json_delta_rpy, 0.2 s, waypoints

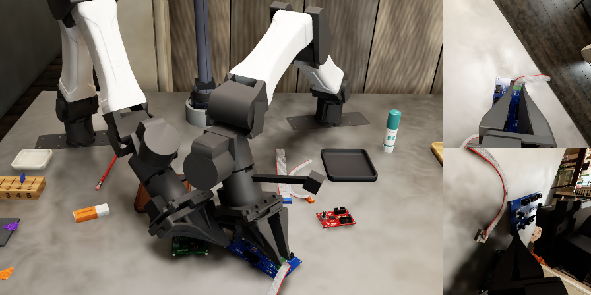R 467 -32 15, 68 46 -57, 34 49 80, 0. L 538 45 37, 39 22 -90, 57 -82 4, 16. Camera 1047 -132 550, -85 14 -52, 16 99 0

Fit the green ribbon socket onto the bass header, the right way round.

{"right": {"position": {"x": 0.1, "y": 0.1, "z": 0.1}, "rotation": {"roll": 0.0, "pitch": 0.1, "yaw": 0.0}}, "left": {"position": {"x": 0.4, "y": 0.3, "z": 0.1}, "rotation": {"roll": 0.1, "pitch": 0.1, "yaw": -0.1}, "grip": 0.08}}
